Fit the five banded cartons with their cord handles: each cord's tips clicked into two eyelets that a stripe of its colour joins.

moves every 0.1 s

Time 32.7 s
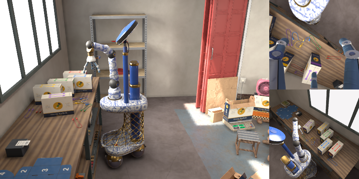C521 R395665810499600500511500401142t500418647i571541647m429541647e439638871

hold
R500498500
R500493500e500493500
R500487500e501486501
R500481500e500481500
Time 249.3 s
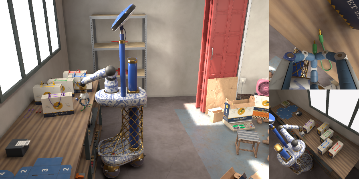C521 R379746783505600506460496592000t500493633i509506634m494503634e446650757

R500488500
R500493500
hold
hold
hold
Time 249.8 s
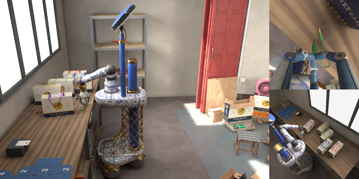C521 R379744783505600506460496592000t500493633i509506634m494503634e447648758

hold
R499496500500498500500
R499492499499496500500
R498486498499492500500
R496479497499488500500
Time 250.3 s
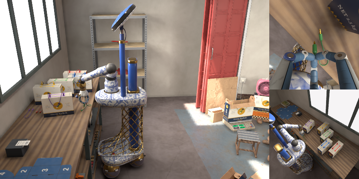C521 R378739782504600506452497588000t500493633i509506634m494503634e448645759

R495472496499485499500e503485509
R494466495499481499500e504483511
R492458494498477499500e503477515
R491452493498474499500
R490447492498471500500
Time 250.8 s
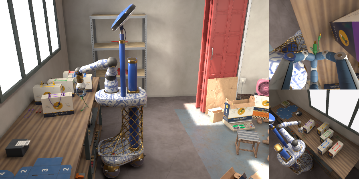C521 R374716779504600504420500560000t500493633i509506634m494503634e450634767

R489444491497468501500
R488444491497468502500e500473526
R487445490497468503500e498476525
R487446489496468504500e497476528
R486448489495469505500e496477529
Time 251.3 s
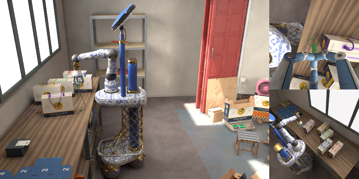C521 R367686773497600498400497504000t500493633i509507634m494503634e450618782

R486449488496469507500
R485450487496469509500
R485451487496469510500
R484452487496470512500
R484452487496470513500
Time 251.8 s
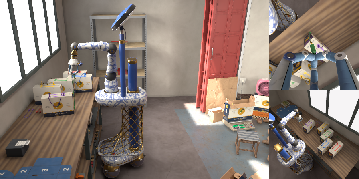C521 R358659766482597486416478450000t500493633i509507634m494503634e447608797

R484452486498470514500
R484452486499471515500e488492518
R484453486499471515500e487494516
R484452486500471516500
R484453488501473517500
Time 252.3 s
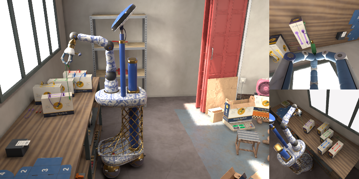C521 R349632759467590473464461415000t500493633i509507634m494503634e440604808

R484456493503476517500
R482460499504478516500
R481466507504482514500
R480472515505485512500
R479479524506489510500
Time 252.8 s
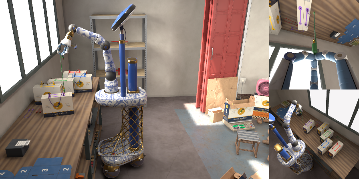C521 R339613762455583468505466406000t500493633i509507634m494503634e431604810

R477485532507493509500
R476491542507497506500e491500504
R476495550507500505500e491500504
R475500555507503504500
R476502558508504503500
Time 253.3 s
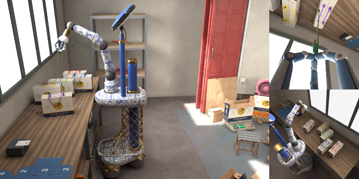C521 R326610789448583478510481402000t500493633i509507634m494503634e425604813

R478502560507506502500
R480502559506507502500
R483502561506508502500e490501505
R486502561505510502500e491501504
R489502561503511501500e492501507
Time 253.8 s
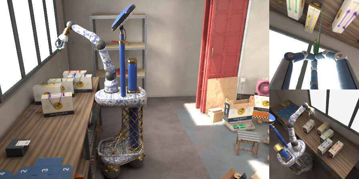C521 R316611823444583494496491401000t500493633i509507634m494503634e420604817

R492503562503512501500e492500507
R494503564502514502500e493501507
R496502563502515503500e492501507
R497502560501514503500e491502507
R498502555501513503500
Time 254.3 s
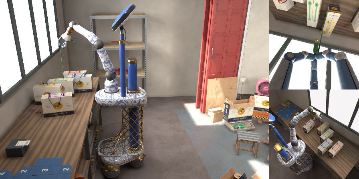C521 R314613858442580510472492404000t500493633i509507634m494503634e415604822

R498501548501512502500
R499501541501510502500
R498501533501508503500
R499501525500506502500
R500500517500504501500
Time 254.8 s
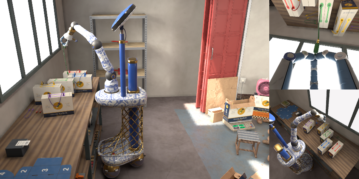C521 R314614876441579519459491409000t500493633i509507634m494503634e410605826

R499500511501503501500
R500500505
hold
hold
hold
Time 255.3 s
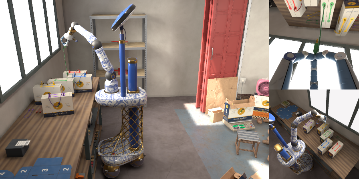C521 R314614879441578521456492410000t500493633i509507634m494503634e409606826

hold
hold
hold
hold
hold
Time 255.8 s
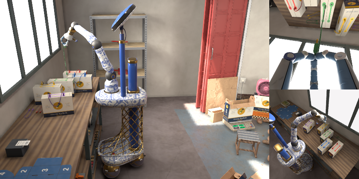C521 R314614879441578521456492410000t500493633i509507634m494503634e409606826

hold
hold
hold
hold
hold
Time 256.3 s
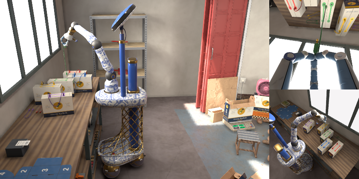C521 R314614879441578521456492410000t500493633i509507634m494503634e409606826

hold
hold
hold
hold
hold
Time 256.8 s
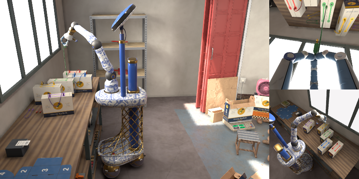C521 R314614879441578521456492410000t500493633i509507634m494503634e409606826

hold
hold
hold
R498502500
R495505499
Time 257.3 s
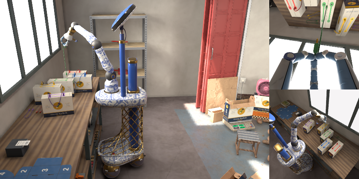C521 R313614879441578521456492410000t500493633i509507634m494503634e409606826

R491510498499499500500
R487515498499498499500
R483521498500498499500e486506495
R480525497500498499500
R479528495500498498500
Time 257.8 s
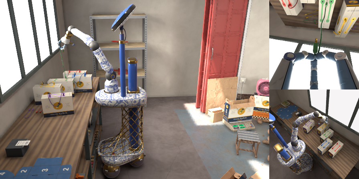C521 R304625878442579519459492409000t500493633i509507634m494503634e404608825

R479530496500498497500
R480534495499498497500
R481537492499497496500
R484541490499497494500
R485544489498497493500e480513494
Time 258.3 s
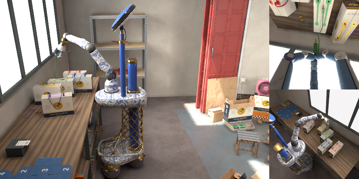C521 R294646874449585515463494407000t500493633i509507634m494503634e395613823

R486545486497497493500e480514493
R487546483497496493500e483513495
R488544481496495494500e484513496
R487543481496495495500
R486540485495496496500
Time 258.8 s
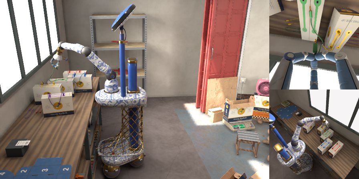C521 R287672864458591505470491405000t500493633i509507634m494503634e384621820

R485537491494498498500
R483534500494500500500
R483530506494502501500
R484524510494503502500
R487518512495503502500
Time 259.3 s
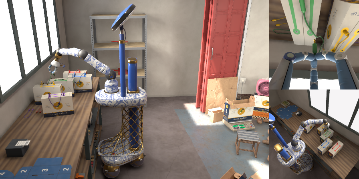C521 R278688865458591495468480407000t500493633i509507634m494503634e375629826

R491512510497502501500
R494507506498502501500
R498503503
hold
hold
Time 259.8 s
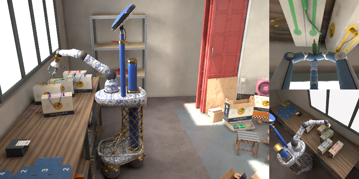C521 R276691868457590494466478409000t500493633i509507634m494503634e373632829

hold
hold
hold
hold
hold
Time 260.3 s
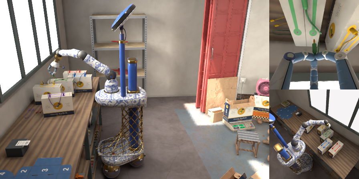C521 R276691868457590494466478409000t500493633i509507634m494503634e373632829

hold
hold
hold
R500500500
R500503500
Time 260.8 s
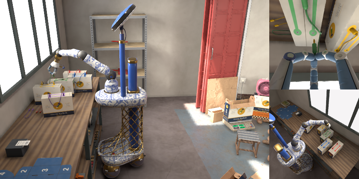C521 R276691868457590494466478409000t500493633i509507634m494503634e373632829

R501506501
R501511502e498503496
R501514502
R500514501
R499510501
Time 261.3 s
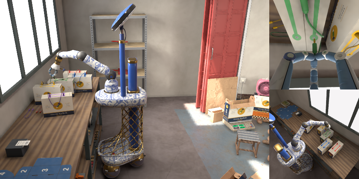C521 R276698869457590494466478409000t500493633i509507634m494503634e371633828

R497507501
R496505500
R497504499
R498502499
R501501500
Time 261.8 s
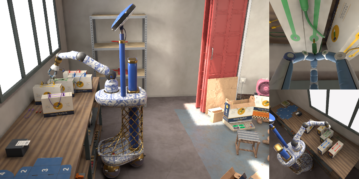C521 R275700869457590494466478409000t500493633i509507634m494503634e370635829

R504501502
R506500502
R507500502
R507500502
R506500501
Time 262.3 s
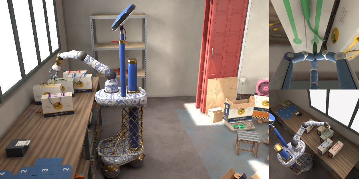C521 R278700870457590494466478409000t500494633i509507634m494503634e372633828

hold
hold
hold
R500503500t500510493i487491489m513493489
R500505500t500514489i482488484m518490483
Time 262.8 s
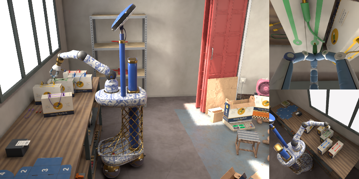C521 R279701870457590494466478409000t500494633i509507633m494503634e372632828

R500508500i482488483
R500511500
R499512501
R500513501
R500514500
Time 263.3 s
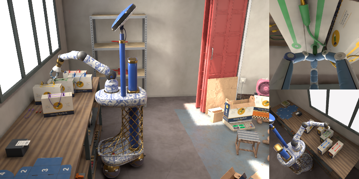C521 R279704870457590494466478409000t500495632i508507633m494503633e372633828

R499512500
R499512500
hold
hold
R499506500t500510492i484489486m516491486
R500501500500499500500t500501497i493494493m507496493e500501497
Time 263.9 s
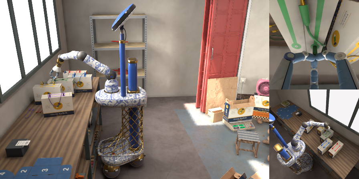C521 R279704870457590494466478409000t500495632i508507633m494503633e372633828

R500500501t500491500i503500498m495503498
R500500501t500488502i507502500m491506500
R500498501t500487502i508503501m489507501
R500495500t500492502i508502502m493505502
R500489500t500498500i506501501m497502501
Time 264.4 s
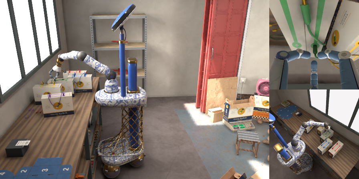C521 R279703870457590494467478408022t500481633i517509633m484509632e372633828

R501484500i501500500
R504482502501501498500i499500500
R509483504501502495500
R514491506501503491500i498500500
R519500508501504488500
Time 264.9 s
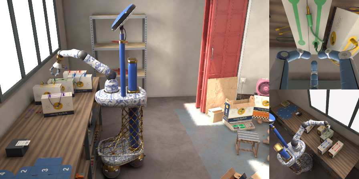C521 R284696872465594497462483409021t500482633i516509633m484509633e373631828

R520504509501505486500
R520505509501505487500
R516504507501504490500
R511502504501502493500
R506502502500501496500
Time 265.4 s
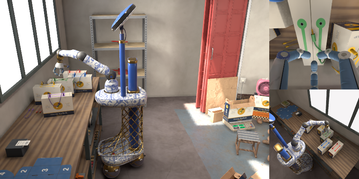C521 R293698875483599500453492412021t500482633i515509633m484509633e371634829

hold
hold
hold
R500505500
R500511500e497505496
R501517499500499499500
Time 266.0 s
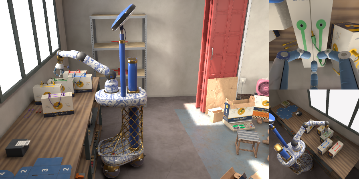C521 R293700875484599500453492412021t500482633i515509633m484509633e370635829

R501522498
R501521498
R501517499
R500510500
R500505500
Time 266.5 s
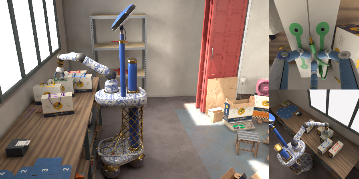C521 R294710875485599499453492412021t500482633i515509633m484509633e369637828

R500502500
hold
hold
hold
Ri500499500
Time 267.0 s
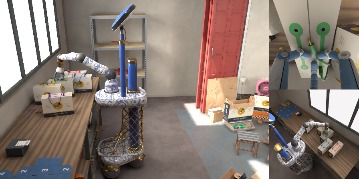C521 R294710875485599500453492412021t500482632i515509633m484509633e368638827

R500501499t500503500i497498500m503498500
R501501498t500504500i496497500m504497500
R501501497t500504500i496497500m504497500
Rt500504501i496497500m505497500
Rt500504501i496498501m505498500
